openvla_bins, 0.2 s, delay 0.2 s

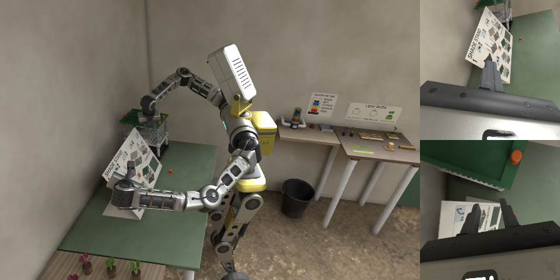R -336 -69 1534, -13 56 82, 95 -16 26, 38. L -318 145 1042, -23 -13 96, 84 47 27, 0. Base. Camera 1073, 6 -83 -55

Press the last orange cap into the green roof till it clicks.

146 160 135 132 133 134 88 128 128 128 128 128 128 0 128 128 128
